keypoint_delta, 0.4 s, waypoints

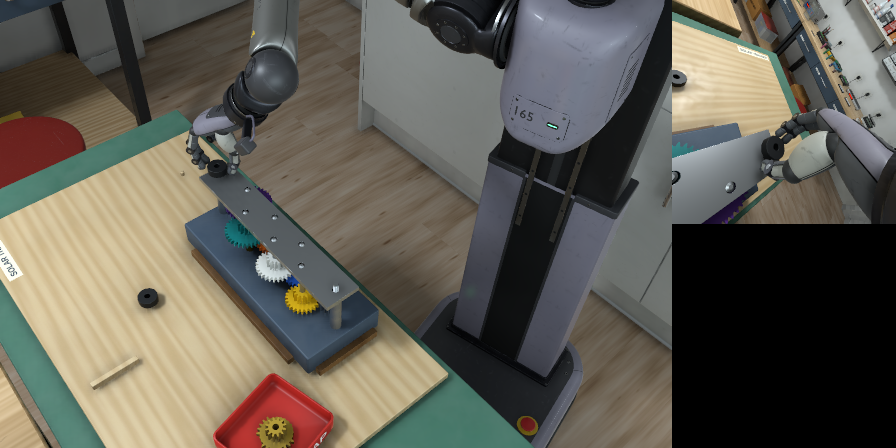R -175 718 782, 0 100 0, -93 0 37, 35, tips 13 15 105, 20 63 105, 5 63 105, -8 34 53. Base. Camera 1730, 0 74 68, 100 -1 0

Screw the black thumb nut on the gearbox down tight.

R502501498507500520490499480t500501500i500500500m500500500r500500502 B500500500
